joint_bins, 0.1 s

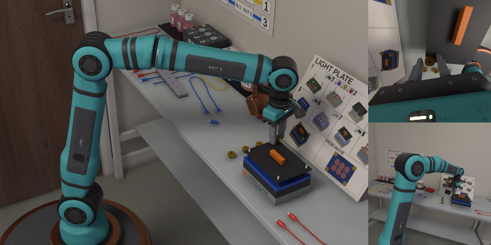R joints 28 7 92 0 81 -143, 649 -313 112, 0 0 -100, -91 -42 0, 34. Base. Camera -118 -1504 1110, 30 77 -56, 93 -37 -2

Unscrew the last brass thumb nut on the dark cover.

128 128 128 129 128 169 78 128 128 128
